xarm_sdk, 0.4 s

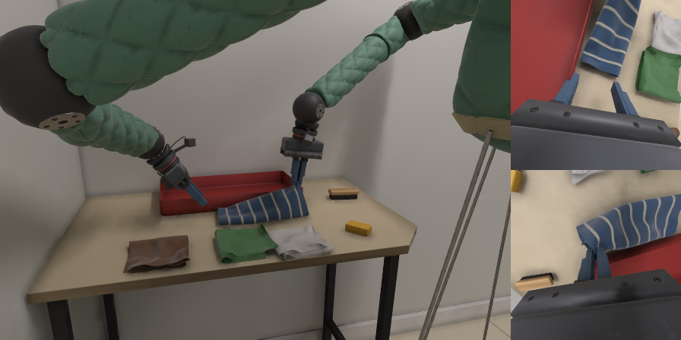R 618 -29 101, 6 12 -99, 46 88 14, 7. L 755 211 67, -27 -55 -79, -92 40 4, 60. Base. Camera -55 697 417, 73 -62 -28, -65 -76 0
right.set_servo_cartesian([617.7, -29.1, 100.7, 172.1, 0.0, 152.2])
right.set_gripper_position(52)
left.set_servo_cartesian([755.5, 210.7, 67.0, 177.2, -37.9, -111.7])
left.set_gripper_position(460)
base.move(0.0, 0.0, 0.0)

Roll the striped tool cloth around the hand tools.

right.set_servo_cartesian([614.3, -26.6, 103.3, 172.2, 0.0, 152.2])
right.set_gripper_position(54)
left.set_servo_cartesian([756.5, 212.0, 65.6, 179.8, -40.0, -117.6])
